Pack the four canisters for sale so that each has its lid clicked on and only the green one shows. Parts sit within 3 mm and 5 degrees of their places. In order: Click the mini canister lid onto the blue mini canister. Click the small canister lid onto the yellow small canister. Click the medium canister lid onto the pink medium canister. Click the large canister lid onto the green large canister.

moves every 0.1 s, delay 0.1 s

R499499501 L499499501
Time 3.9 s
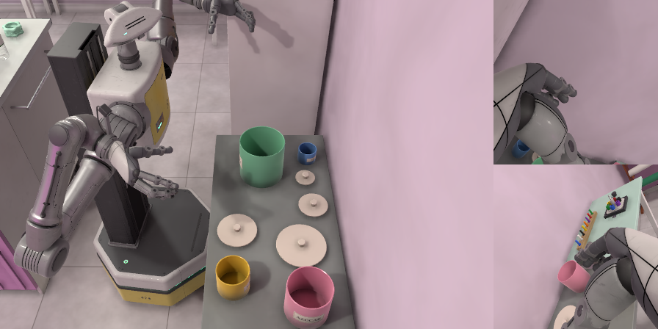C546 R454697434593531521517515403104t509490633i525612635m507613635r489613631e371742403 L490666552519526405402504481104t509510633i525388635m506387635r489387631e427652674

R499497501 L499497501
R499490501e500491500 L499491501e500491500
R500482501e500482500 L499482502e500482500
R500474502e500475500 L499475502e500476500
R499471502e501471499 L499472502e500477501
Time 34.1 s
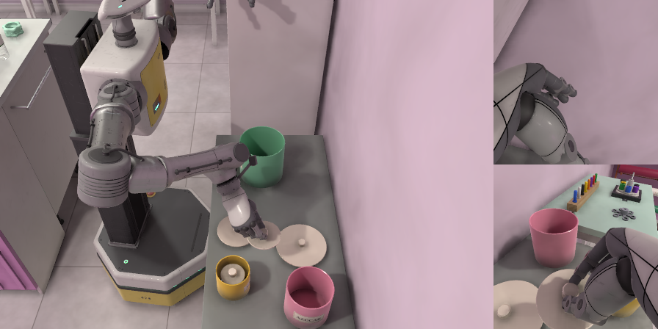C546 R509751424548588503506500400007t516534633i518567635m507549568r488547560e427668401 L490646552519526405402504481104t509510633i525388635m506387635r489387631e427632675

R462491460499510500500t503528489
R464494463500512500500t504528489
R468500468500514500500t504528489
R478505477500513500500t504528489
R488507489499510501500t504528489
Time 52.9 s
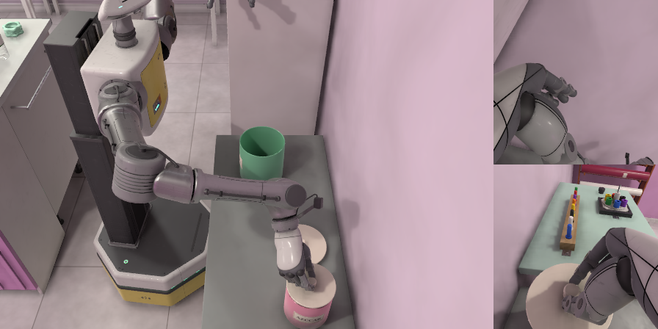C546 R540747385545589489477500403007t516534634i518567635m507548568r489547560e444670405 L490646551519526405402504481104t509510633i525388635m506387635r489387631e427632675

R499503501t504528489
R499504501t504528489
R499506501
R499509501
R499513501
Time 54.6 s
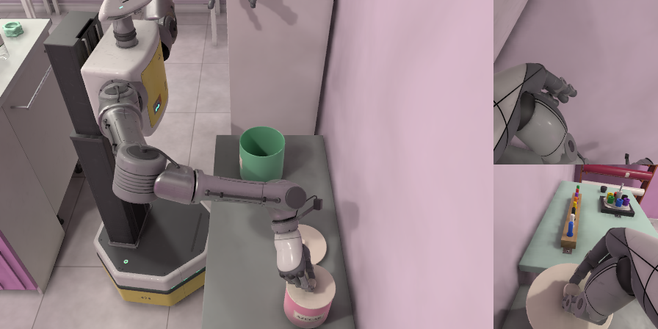C546 R540746385545589491479500402007t516535634i518567635m507548568r489547560e443669405 L491647551519526406402504481104t509510633i525388635m506387635r489387631e427632675

R490457539500491499500t503528489
R489464546500491500500t503528489
R489473549500492501500t503528489
R490478551500494500500t503528489e501488505
R488481552500494500500t503528488e503487506
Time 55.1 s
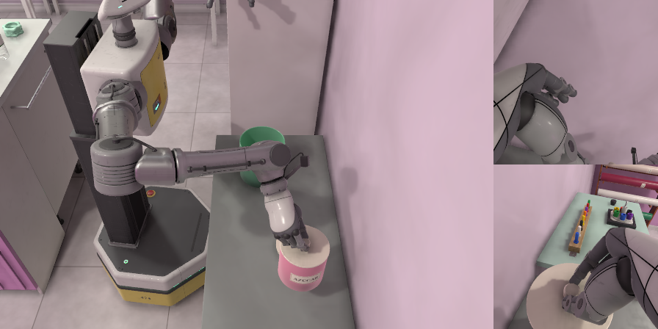C546 R535727404546589497493500400007t516535634i518567635m507548568r489547560e434663404 L490646552519526405402504481104t509510633i525388635m506387635r489387631e427632675

R487481554500493500500t503528488
R487482555500493500500t503528488
R488483555500493501500t503528489
R489484554501493501500t503528489
R488484554501493501500t503528489
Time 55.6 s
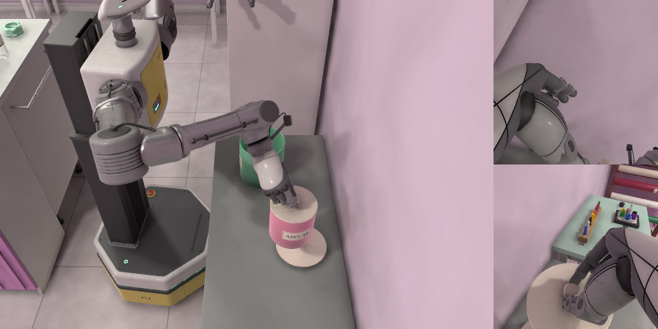C546 R530719430546589501504499400007t516535634i518567635m507548568r489547560e436657407 L490646551519526405402504481104t509510633i525388635m506387635r489387631e427632675

R488483554500493500500t503528489e517485513
R488483554500492500500t503528489e519483516
R488483555501492500500t503528489e521483518
R488484554501493500500t503528489e523483521
R488484554500493500500t503528489
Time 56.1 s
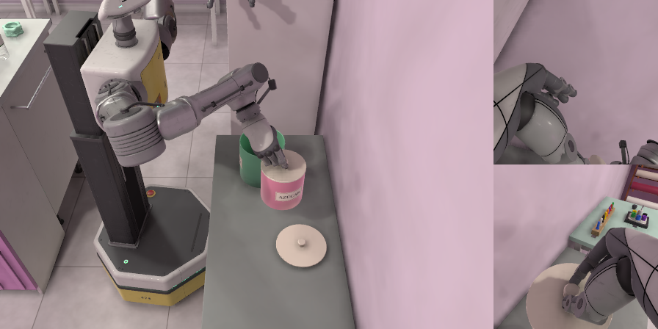C546 R524711457546589508517500401007t516535634i518567635m507548568r489547560e445650414 L490646552519526405402504481104t509510633i525388635m506387635r489387631e427632675

R488483554500492500500t502528489
R488483554501493501500t502528489
R488484554501494501500t502528489
R488486555500494500500t502528489e526480536
R487489555500493500500t502528488e525480538
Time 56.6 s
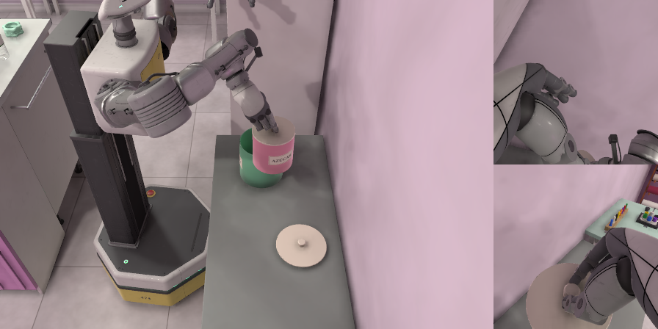C546 R519704484544589513528500404007t516535634i518567635m507548568r489547560e457641427 L490646552519526405402504481104t509510633i525388635m506387635r489387631e427632675

R488495552501492500500t502528488e523485537
R489504547501491500500t502528488e523492533
R491512535501491500500t502528489e520499524
R494515519501492500500t502528489e513504512
R497513506501495500500t502528489
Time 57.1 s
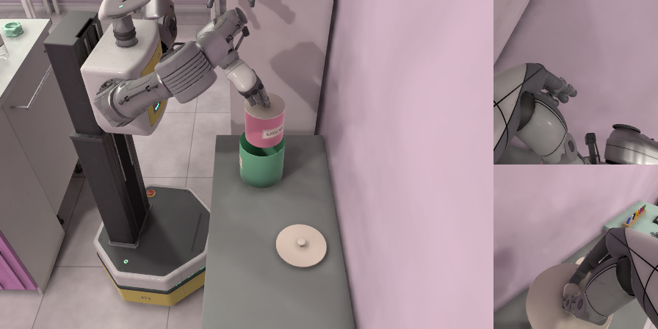C546 R513704509542589519541499409007t516535633i517567635m507548568r489547560e469635444 L490646552519526405402504481104t509510633i525388635m506387635r489387631e427632675

R498506500t502528489
R498500499500499500500t502528489
Rt502528489
Rt502528489
Rt502528488
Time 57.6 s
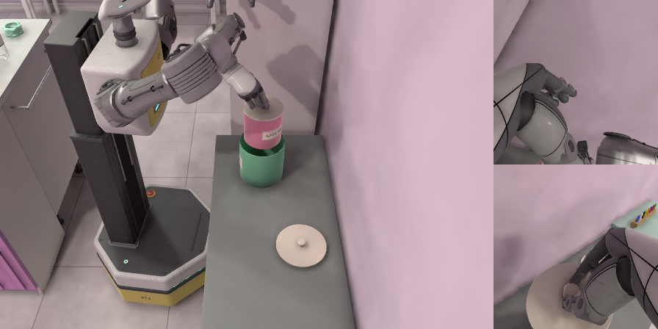C546 R513707511541589521546500411007t516535634i517567635m507548568r489547560e471636445 L490646552519526405402504481104t509510633i525388635m506387635r489387631e427632675

Rt502528488
R499499498t502528489
Rt502528489
Rt502528489
Rt502528489
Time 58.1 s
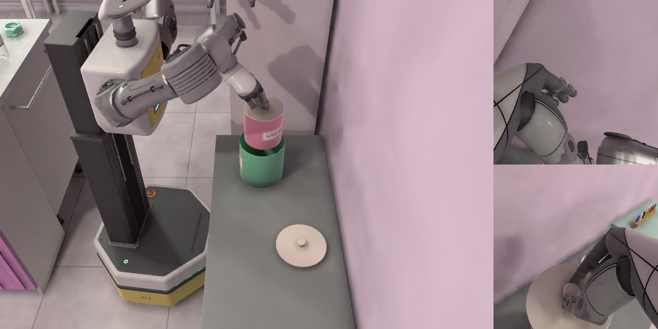C546 R513708511541589521546500411007t516535634i517567635m507548568r489547560e471636445 L490646552519526405402504481104t509510633i525388635m506387635r489387631e427632675

Rt502528489
Rt502528488
R498502499t502528488
R498509498t502528488
R499518498t502528489
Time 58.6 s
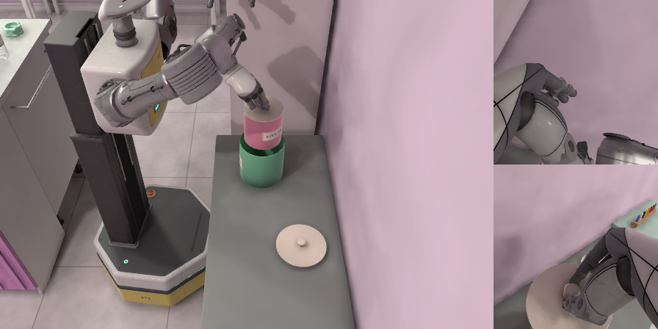C546 R513709511541589521546500411007t516535633i517567635m507548568r489547560e471636445 L490646552519526405402504481104t509510633i525388635m506387635r489387631e427632675

R499527498t502528489
R499533500t502528489
R498537500t502528489e521517510
R498538500t502528488e521519512
R497539500t502528488e522522512
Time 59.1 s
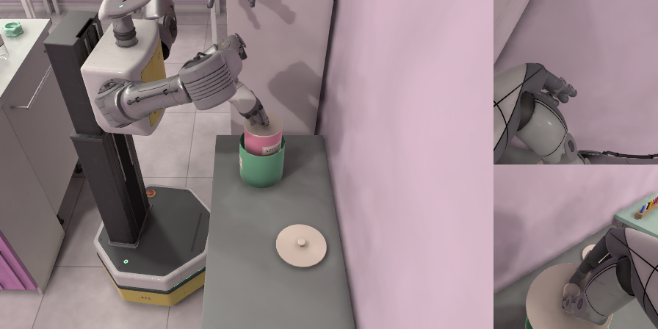C546 R513725510541589521546500411007t516535634i517567635m507548568r489547560e479643448 L490646552519526405402504481104t509510633i525388635m506387635r489387631e427632675

R498539500t502528488i504472488e522525511
R498537499t502528488e520525511
R498531499t502528489e516522509
R498522500t502528489
R498512500t502528489
